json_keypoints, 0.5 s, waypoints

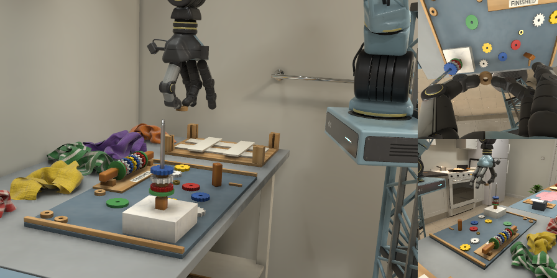R 579 91 1058, 1 0 -100, -47 -88 0, 21, tips 0 -27 158, 30 101 173, 0 18 160, -30 100 174. Camera 495 1294 1243, 1 -98 -22, -100 -2 4
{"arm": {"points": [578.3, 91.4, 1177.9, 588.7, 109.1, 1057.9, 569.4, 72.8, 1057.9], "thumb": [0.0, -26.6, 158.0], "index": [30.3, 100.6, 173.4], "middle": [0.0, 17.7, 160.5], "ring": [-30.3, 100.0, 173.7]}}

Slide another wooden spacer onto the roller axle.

{"arm": {"points": [602.5, 196.1, 1203.4, 606.2, 208.3, 1083.4, 598.9, 182.9, 1083.5], "thumb": [0.0, -23.4, 156.5], "index": [30.3, 101.0, 173.1], "middle": [0.0, 12.3, 157.8], "ring": [-30.3, 99.7, 173.8]}}
